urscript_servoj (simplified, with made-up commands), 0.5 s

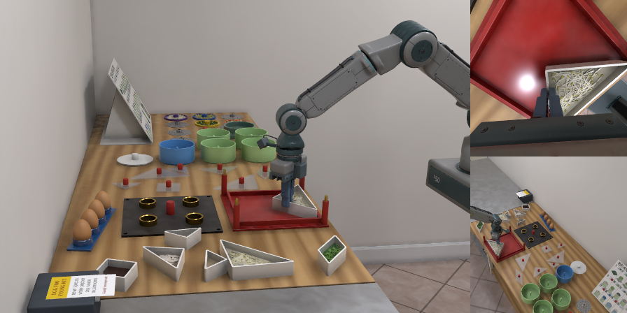R joints -14 52 -18 80 17 52 41, 668 34 40, 0 -1 -100, -75 -66 1, 3. Torso joints 514. Base. Camera 1130 1410 609, -22 -93 -30, -98 22 2
servoj([-0.2461, 0.9002, -0.3100, 1.3896, 0.3026, 0.9016, 0.7105])
rq_move(248)
set_torso([0.514])
set_base([0.000, 0.000, 0.0000])

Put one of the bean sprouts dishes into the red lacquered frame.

servoj([-0.2462, 0.9010, -0.3099, 1.3888, 0.3022, 0.9014, 0.7111])
rq_move(218)
